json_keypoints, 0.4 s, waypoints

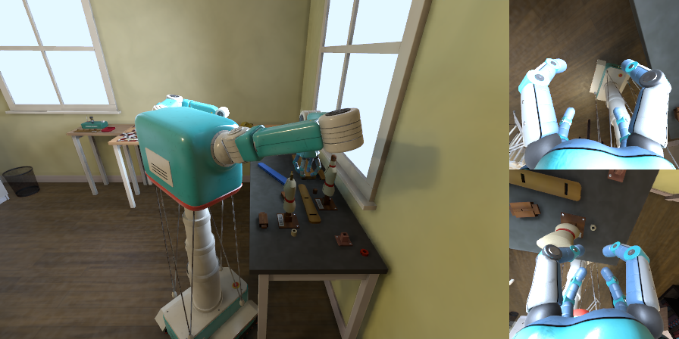R 304 -368 321, 0 -2 -100, -98 -21 1, 38, tips 0 -27 122, 26 0 122, 0 25 122, -25 0 122. L 420 301 213, 1 1 -100, 85 -52 0, 99, tips 0 56 123, 57 0 123, 0 -56 123, -56 0 123. Base. Camera -435 -794 754, 64 62 -45, 70 -72 1
{"right": {"points": [304.2, -365.3, 441.1, 332.6, -362.1, 321.0, 275.6, -374.3, 321.3], "thumb": [0.0, -27.1, 122.2], "index": [25.7, 0.0, 121.8], "middle": [0.0, 24.6, 122.0], "ring": [-24.9, 0.0, 122.0]}, "left": {"points": [418.9, 299.8, 333.4, 470.4, 269.7, 213.6, 369.2, 331.6, 213.3], "thumb": [0.0, 56.1, 123.2], "index": [56.6, 0.0, 122.8], "middle": [0.0, -56.0, 122.9], "ring": [-55.8, 0.0, 123.1]}, "base": [0.0, 0.0, 0.000]}

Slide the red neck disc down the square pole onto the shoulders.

{"right": {"points": [284.1, -457.3, 425.1, 312.5, -445.7, 304.6, 254.1, -474.3, 305.6], "thumb": [0.0, -29.5, 123.2], "index": [29.3, 0.0, 123.5], "middle": [0.0, 29.3, 123.7], "ring": [-29.5, 0.0, 123.7]}, "left": {"points": [418.6, 299.5, 333.5, 470.4, 269.3, 213.7, 368.7, 331.6, 213.3], "thumb": [0.0, 56.2, 123.2], "index": [56.3, 0.0, 122.8], "ring": [-56.2, 0.0, 123.1]}, "base": [0.2, 0.0, 0.000]}
